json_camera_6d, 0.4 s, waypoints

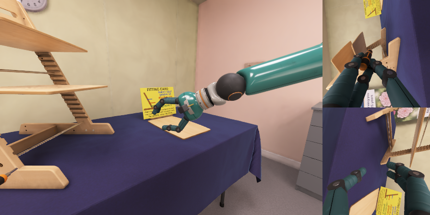R 2 40 466, -77 40 49, -44 -90 4, 46, tips 0 -32 145, 12 31 147, -12 32 146. L -284 161 178, -24 -18 96, -17 98 14, 0, tips 0 -9 148, 12 -36 158, -12 -12 156. Base. Head -46 12. Camera 356, 0 -98 -20
{"right": {"position": [0.002, 0.040, 0.466], "rotation": [-0.456, 0.188, -0.870, -0.443, -0.896, 0.039], "gripper": 0.046, "thumb": [0.000, -0.032, 0.145], "index": [0.012, 0.031, 0.147], "middle": [-0.012, 0.032, 0.146]}, "left": {"position": [-0.284, 0.161, 0.178], "rotation": [0.957, 0.128, 0.260, -0.167, 0.976, 0.138], "gripper": 0.000, "thumb": [0.000, -0.009, 0.148], "index": [0.012, -0.036, 0.158], "middle": [-0.012, -0.012, 0.156]}, "base": [0.000, 0.000, 0.000], "head": [-0.797, 0.204]}

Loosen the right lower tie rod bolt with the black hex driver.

{"right": {"position": [0.001, 0.041, 0.466], "rotation": [-0.456, 0.188, -0.870, -0.444, -0.895, 0.039], "gripper": 0.046, "thumb": [0.000, -0.032, 0.145], "index": [0.012, 0.031, 0.147], "middle": [-0.012, 0.031, 0.146]}, "left": {"position": [-0.285, 0.161, 0.179], "rotation": [0.958, 0.126, 0.259, -0.166, 0.976, 0.138], "gripper": 0.000, "thumb": [0.000, -0.043, 0.119], "index": [0.012, 0.025, 0.140], "middle": [-0.012, -0.008, 0.155]}, "base": [0.032, 0.040, -0.048], "head": [-0.795, 0.204]}
